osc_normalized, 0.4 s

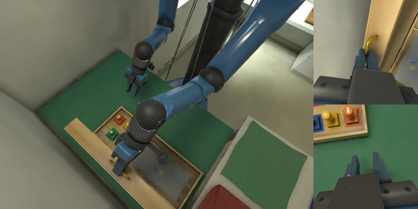R 475 -114 101, 44 1 -90, 3 -100 1, 32. L 765 122 261, 63 -1 -78, -78 1 -63, 8. Base. Camera 757 222 804, -39 -25 -89, -63 78 6

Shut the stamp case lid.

[0.000, 0.000, 0.000, 0.000, 0.000, 0.000, 0.33, -0.532, 0.001, -0.056, -0.005, -0.114, 0.007, 0.90, 0.000, 0.000, 0.000]
